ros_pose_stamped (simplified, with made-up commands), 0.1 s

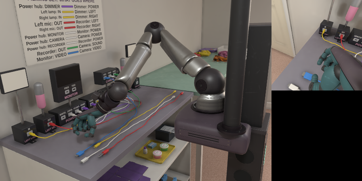R 472 320 68, -2 47 -88, 100 8 2, 16, tips 17 25 107, 17 68 108, 7 44 74, -10 40 67, -21 40 59. Base. Camera -188 905 519, 53 -80 -30, -84 -54 -5
pose: {position: {x: 0.4719, y: 0.3200, z: 0.0679}, orientation: {x: -0.656, y: -0.713, z: -0.173, w: 0.173}}
gripper: {position: 0.0158}
thumb: {thumb_x: 0.0174, thumb_y: 0.0250, thumb_z: 0.1066}
index: {index_x: 0.0171, index_y: 0.0681, index_z: 0.1079}
middle: {middle_x: 0.0065, middle_y: 0.0437, middle_z: 0.0742}
ring: {ring_x: -0.0100, ring_y: 0.0399, ring_z: 0.0665}
little: {little_x: -0.0210, little_y: 0.0396, little_z: 0.0589}
base: {forward: 0.0000, left: 0.0000, turn_left: 0.000}

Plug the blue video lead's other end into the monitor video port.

pose: {position: {x: 0.4681, y: 0.3289, z: 0.0211}, orientation: {x: -0.671, y: -0.695, z: -0.179, w: 0.186}}
gripper: {position: 0.0156}
thumb: {thumb_x: 0.0174, thumb_y: 0.0249, thumb_z: 0.1066}
index: {index_x: 0.0173, index_y: 0.0688, index_z: 0.1078}
middle: {middle_x: 0.0066, middle_y: 0.0435, middle_z: 0.0734}
ring: {ring_x: -0.0100, ring_y: 0.0397, ring_z: 0.0662}
little: {little_x: -0.0208, little_y: 0.0396, little_z: 0.0591}
base: {forward: 0.0002, left: 0.0000, turn_left: 0.000}
